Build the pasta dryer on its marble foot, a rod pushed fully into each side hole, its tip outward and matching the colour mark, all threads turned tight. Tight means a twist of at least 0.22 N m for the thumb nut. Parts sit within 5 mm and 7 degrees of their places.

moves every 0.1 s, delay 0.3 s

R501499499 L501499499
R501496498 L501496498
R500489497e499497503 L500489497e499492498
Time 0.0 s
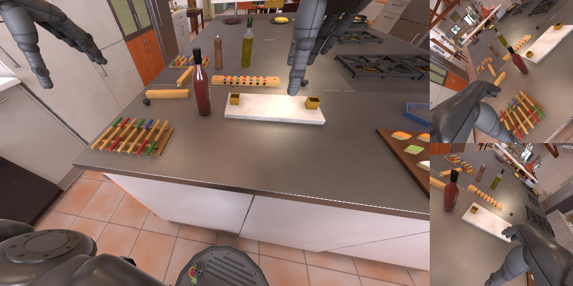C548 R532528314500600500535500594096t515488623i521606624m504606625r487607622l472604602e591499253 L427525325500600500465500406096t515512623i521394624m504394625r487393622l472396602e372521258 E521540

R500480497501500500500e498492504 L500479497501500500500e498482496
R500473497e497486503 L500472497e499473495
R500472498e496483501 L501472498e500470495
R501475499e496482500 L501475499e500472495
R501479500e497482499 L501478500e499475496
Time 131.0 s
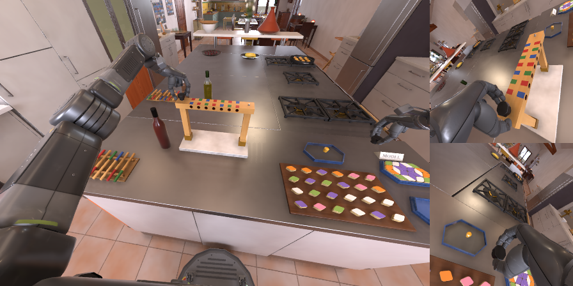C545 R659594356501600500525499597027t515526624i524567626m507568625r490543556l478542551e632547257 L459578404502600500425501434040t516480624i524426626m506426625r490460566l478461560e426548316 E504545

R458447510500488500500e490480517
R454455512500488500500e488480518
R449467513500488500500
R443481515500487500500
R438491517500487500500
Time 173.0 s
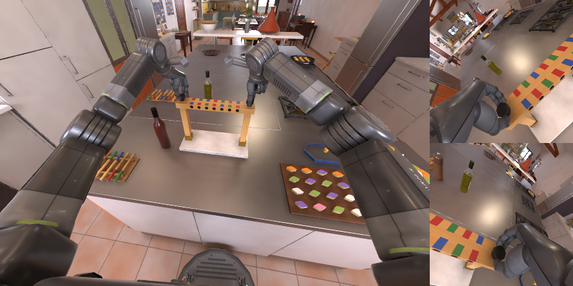C545 R537578392500600500540500592027t514525624i524567625m506567625r490543556l478541551e577553309 L460578403500600499460499408026t516474624i523433625m505433625r490457556l478458551e423560315 E504545

R500499498500504500500t501498500i500503500m500502500 L502499497500503500500t499502500i500498500m500497500
R501499498499481500500t501495500i500506500m500505500r500499502l500499501 L501499497500481500500t499505500i500495500m500495500r500501502l500501501
R501499497499463500500t501496500m500505500r500497503l501498505e536508495 L501498497500464500500r500503503l501503503e487523497
R502499497500451500500r500498506l500499504 L501499498500452500500m501497500r500502506l501502505e495523498
R502499498500445500500m500501500r500499504l500499503 L502498498500445501500r500501504l500501503
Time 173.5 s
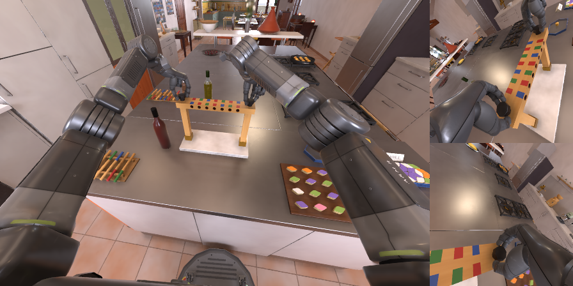C545 R537578392500600500570499571033t513522624i524570625m506570626r490543556l478541551e563550311 L460578403500600499430500428033t516477624i524429626m505429625r490457556l478458551e428554316 E504545

R502499499500443500500t501500500l501499504 L503498499500442501500r500500503l500500502
R501500499499443501500r500500502l501499504e520505493 L502498499501443500500r500500502l500499503
R501499499500445501500t501505500i500496500m500495500r500500505l501500504 L501498500501445500500t500495500i500504500m500504500r500500505l501500504
R501498499500447501500t500505500i500495500m500494500r500500504 L500499499500448500500i500505500m500505500r500500504
R499499499500450501500t500505500i500495500m500494500 L500499498499450501500t500495500i500505500
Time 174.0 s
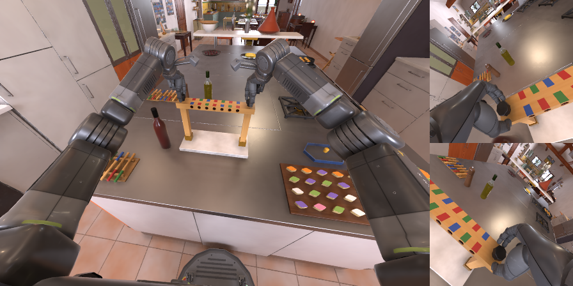C545 R537578392501600500490500600040t515519624i524574625m506575626r490540562l479539557e581555308 L460579403500600499510499401040t515481624i524426625m506426625r490460562l478461556e426562315 E504545

R499499499500464501500t500504500i500495500m500494500 L499499498499464501500t500496500i500505500m500505500
Rt500504500i500495500 Lt500496500i500505500m500505500
R499498498501508500500t500507498i499497499m500496498l500500499 L499499497500508500500t500499500i500501500m500501500
R499498498501530499500t501519494i498492497m500492496r500500497l500500497 L499499497500530500500t502485496i499506498m500505498r500500498l500500499
R499499498500544499500t502528490i498488496m499488494 L498499497500543500500t503474491i498511496m499510495r500500497l500500497
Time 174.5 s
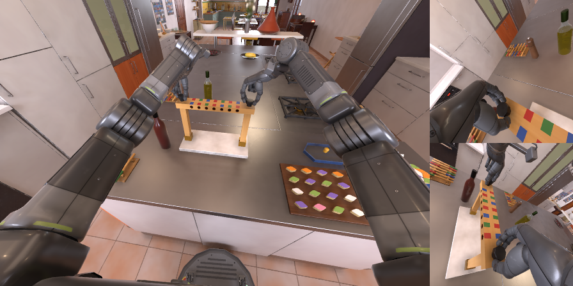C545 R537579392500600499423501564029t516524625i524568626m506568626r490540566l479539560e578554308 L460579403501600500577499436029t515476625i524432626m506431625r490460566l479461559e445554318 E504545

R499498498500550500500t503524492i498489497r500500497l501500497 L498499498500550500500t502473491i498513496m499511495r500500497l501500497
R499498498501553501500t503525492i498487497m499486495r500500497l501501497 L499499498500553500500i498515496m500512496r500500497e463511493
R499498499501555500500t503524492r500500497 L500498499500555499500m500512496r500500497l501499498
R499498499501556500500t502522493i499489497m500488496 L500498499500556499500t500476492i499514496m500511496l500500498
R499498499500553500500t501511497i499495498m500494498r500500499 L500499499500553499500t500488497i499507498m500505498r500500499l500500499
